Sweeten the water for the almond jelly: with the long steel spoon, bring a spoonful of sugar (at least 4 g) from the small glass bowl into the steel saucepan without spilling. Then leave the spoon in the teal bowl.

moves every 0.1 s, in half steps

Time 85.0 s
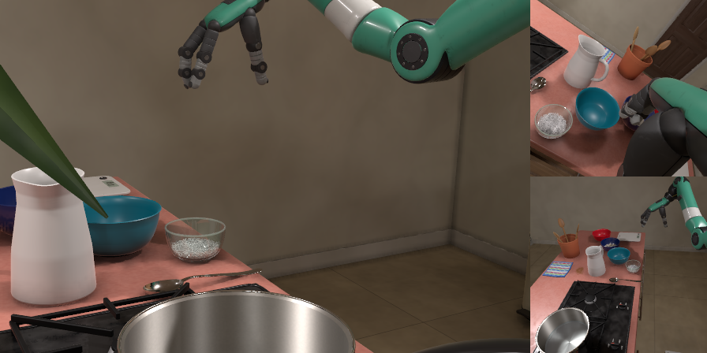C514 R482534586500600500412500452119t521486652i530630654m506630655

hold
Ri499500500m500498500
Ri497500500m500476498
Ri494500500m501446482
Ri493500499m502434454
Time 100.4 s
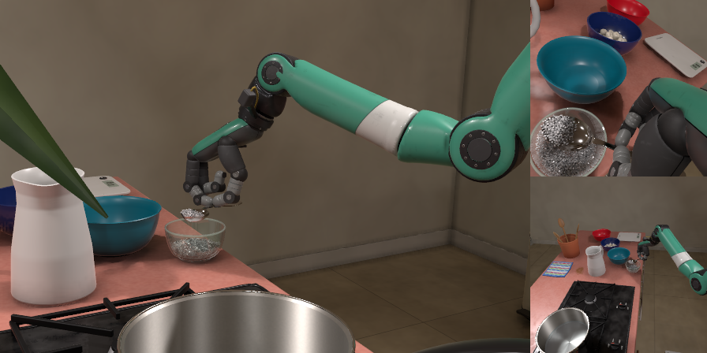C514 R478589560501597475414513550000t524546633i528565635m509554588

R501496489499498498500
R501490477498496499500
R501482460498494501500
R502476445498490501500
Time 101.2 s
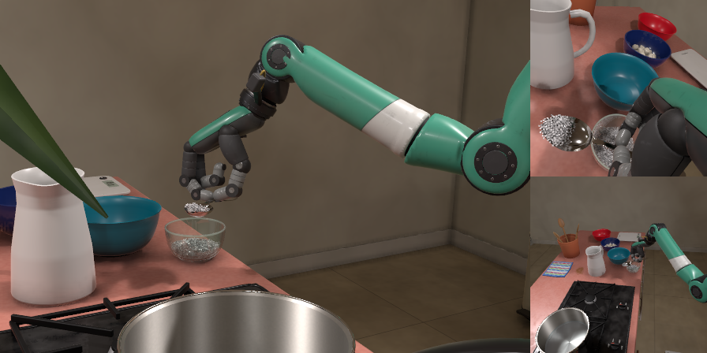C514 R479580537503597474408513538000t524546633i528565635m509554588

R505460407496484499500
R503460405496484499500
R505462405496484499500
R507464404496484499500
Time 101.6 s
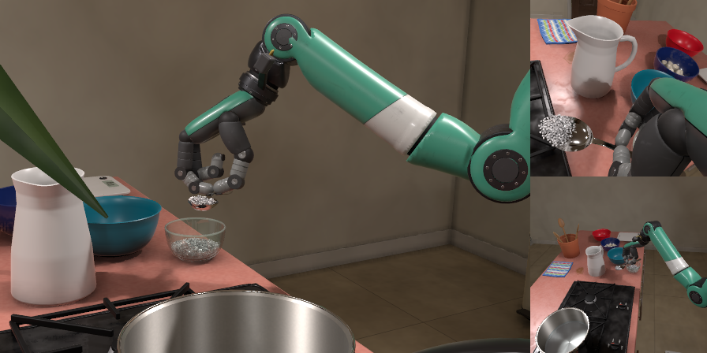C514 R480572516506596474405514527000t524546633i528565635m509554588

R506466402498484499500
R505470400498484499500
R505474398498484501500
R507476398500484500500
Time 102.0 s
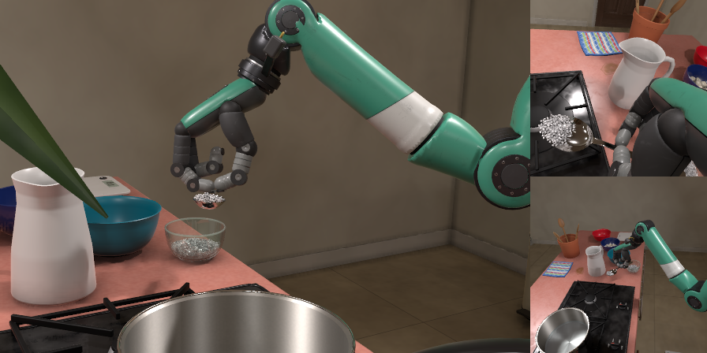C514 R482565494509596474402514515000t524546633i528565635m509554588

R506480396500484500500
R506484396500486500500
R508488395500486500500
R508492395502486499500
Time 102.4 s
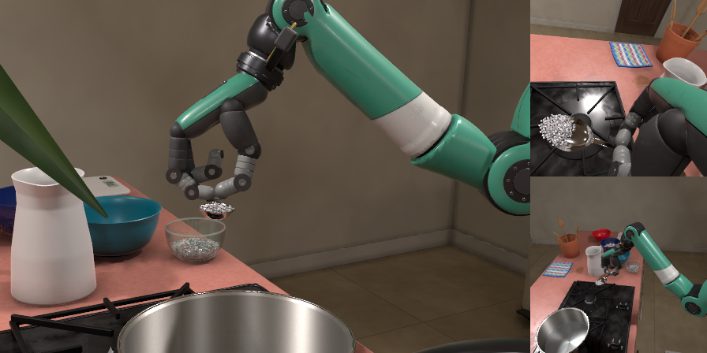C514 R484562471512597477401513504000t524546633i528565635m509554588

R508496395502486499500
R509498393502486501500
R509498393502486501500
R509498393502486501500
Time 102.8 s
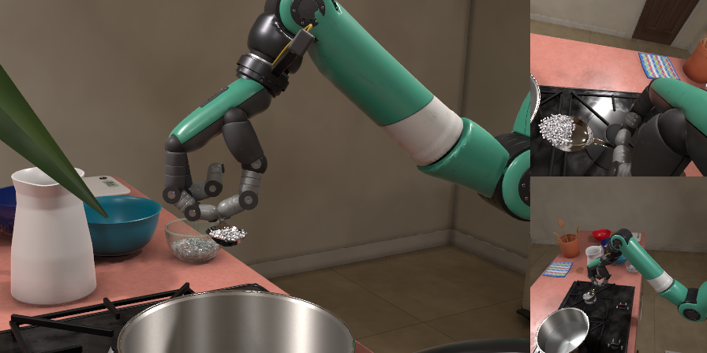C514 R486561448514597481401513494000t524546633i528565635m509554588

R508498395502486501500
R509498399502488501500
R509498412502490499500
R506498429502490499500
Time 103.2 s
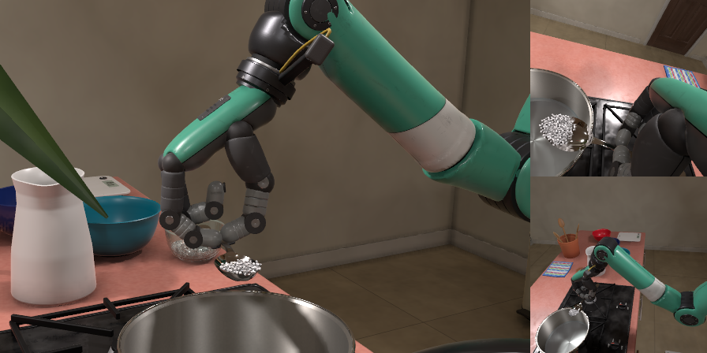C514 R488561426515598486402513485000t524546633i528565635m509554588

R503498449
R505498467500496500500
R502498485
hold
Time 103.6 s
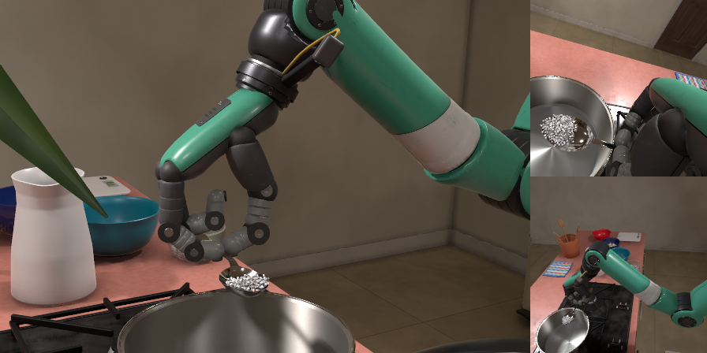C514 R489561418516598487403514482000t524546633i528565635m509554588

R500500500498500501500
hold
R500498500501500502500
R501492498509500503500
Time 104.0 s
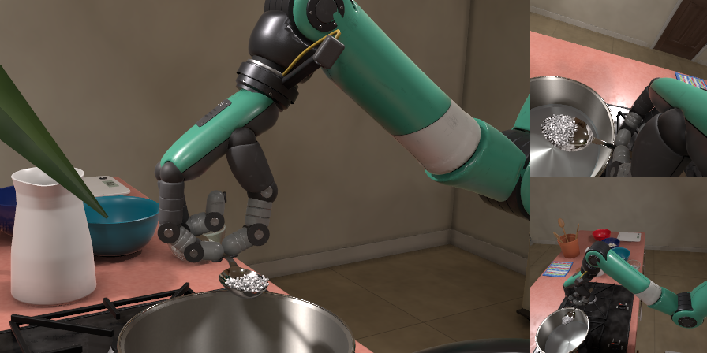C514 R489561418515598487403513482000t524546633i528565635m509554588

R503488495518500505500
R502484493525500507500
R504482493530500508500
R505478490532500509500
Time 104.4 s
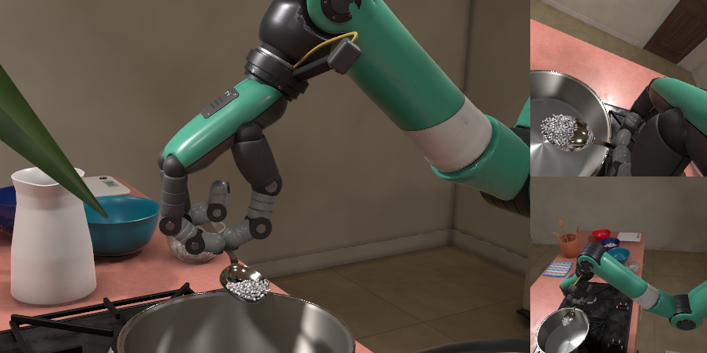C514 R489558417510599504402511484000t524546633i528565635m509554588

R505478488534500510500
R506482486534500510500
R506482484534500510500
R507482481534500510500
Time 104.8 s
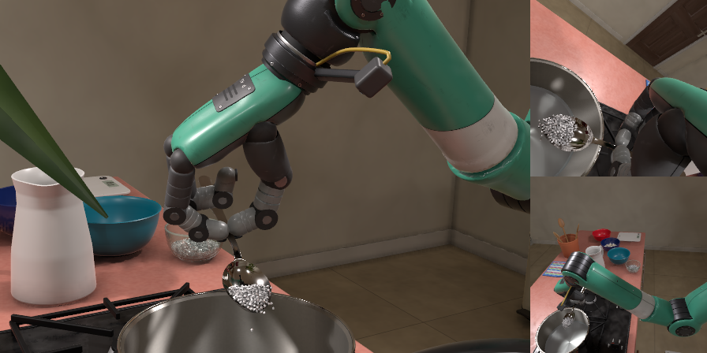C514 R490554416503596530401507486000t524546633i528565635m509554588

R506484479534500510500
R506484479533500511500
R507486481532500509500
R506486479534498509500
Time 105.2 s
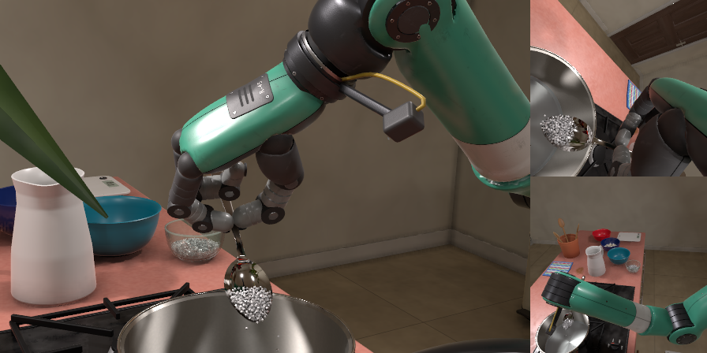C514 R491550412496585553401503488000t524546633i528565635m509554588

R506488477534498510500
R508490477533500511500
R508492477533500511500
R508494477534500510500
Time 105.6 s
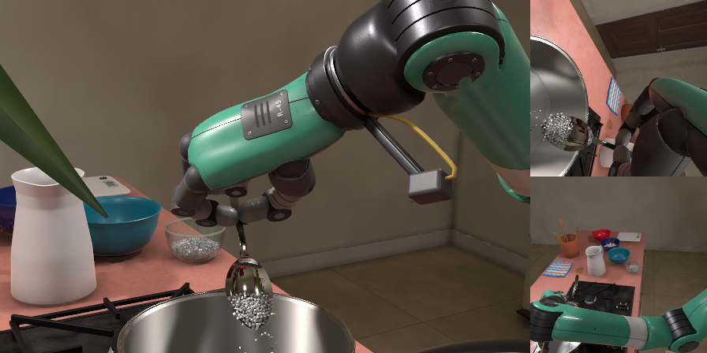C514 R492547408490568572401498488000t524546633i528565635m509554588

R509496474534500509500
R508496472532500509500
R507498475531500512500
R508502479528498508500
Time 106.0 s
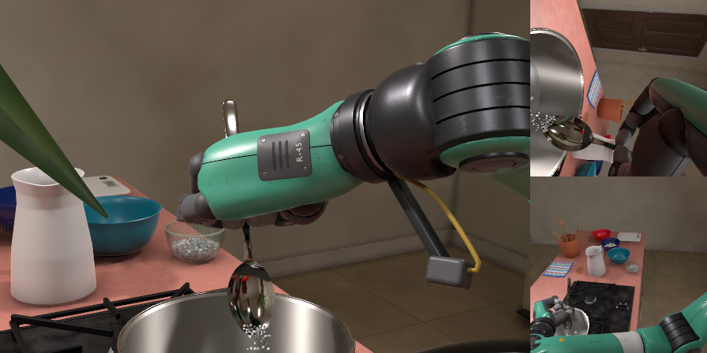C514 R494545403485547587401493487000t524546633i528565635m509554588

R505502482521498506500
R503500491511500503500
R501500498504500501500
hold
